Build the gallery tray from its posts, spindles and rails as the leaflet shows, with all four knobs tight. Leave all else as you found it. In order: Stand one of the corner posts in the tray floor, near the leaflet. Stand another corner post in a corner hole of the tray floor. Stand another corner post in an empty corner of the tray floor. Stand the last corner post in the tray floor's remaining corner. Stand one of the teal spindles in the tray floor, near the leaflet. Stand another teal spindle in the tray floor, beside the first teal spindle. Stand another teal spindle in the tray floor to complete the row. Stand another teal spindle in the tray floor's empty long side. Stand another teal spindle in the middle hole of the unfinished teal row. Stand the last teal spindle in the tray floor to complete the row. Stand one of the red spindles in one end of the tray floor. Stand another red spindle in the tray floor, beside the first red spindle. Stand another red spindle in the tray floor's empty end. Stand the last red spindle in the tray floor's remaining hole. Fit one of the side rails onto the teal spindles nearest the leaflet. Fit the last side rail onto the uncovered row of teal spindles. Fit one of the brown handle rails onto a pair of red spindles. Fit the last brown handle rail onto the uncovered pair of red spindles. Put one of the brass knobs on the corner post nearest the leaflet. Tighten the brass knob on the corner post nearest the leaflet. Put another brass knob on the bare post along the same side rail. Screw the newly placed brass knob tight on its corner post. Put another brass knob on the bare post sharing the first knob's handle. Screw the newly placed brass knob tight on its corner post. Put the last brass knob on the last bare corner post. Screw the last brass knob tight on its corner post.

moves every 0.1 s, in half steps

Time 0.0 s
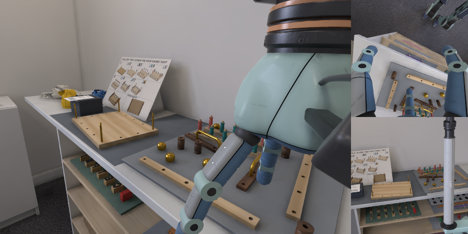C517 R522537287499600500433500574142t500418647i571541647m429541647e458416270

hold
R497492512499504502500
R493478534497512501500
R486464557494520501500
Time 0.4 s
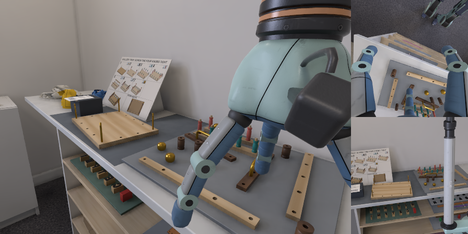C517 R521533291499600498438501578142t500418647i571541647m429541647e457415271

R479452576493526503500
R473448585492528505500
R468448586492530505500
R462446585491530506500
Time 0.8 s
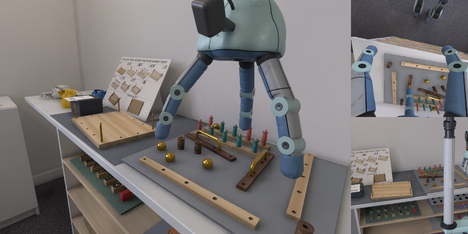C517 R514522310495600492456505590142t500418647i571541647m429541647e453414276

R457448581493530507500
R456454574496528507500
R459460562496524507500
R466470547497520505500
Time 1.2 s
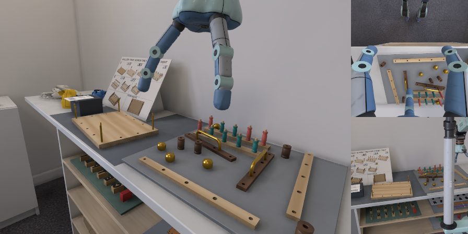C517 R505512325489599489475508596142t500418647i571541647m429541647e450415280

R476480532498514503500
R486490515
R495496504501502503500
R499500502
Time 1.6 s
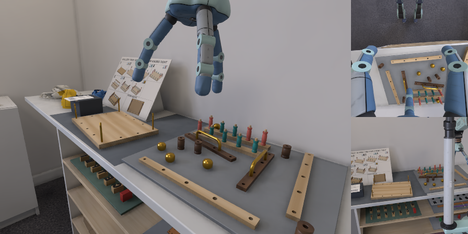C517 R503510328487599489479509597142t500418647i571541647m429541647e449415281

hold
hold
hold
B502502501
B508507502
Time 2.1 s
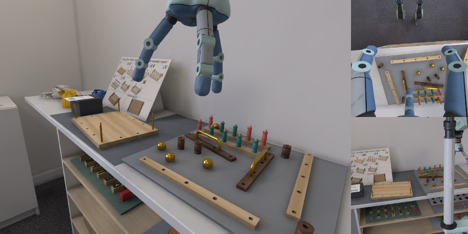C517 R502510329487599489479508597142t500418647i571541647m429541647e450415281

B516514504
B524521506
B531527508
B535531509
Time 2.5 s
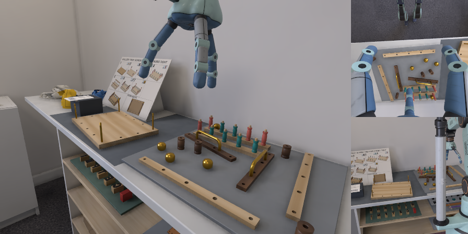C517 R503510345487599489477508597142t500418647i571541647m429541647e451415295

B537533510
R500500500 B538534510
B537532510
B534530509
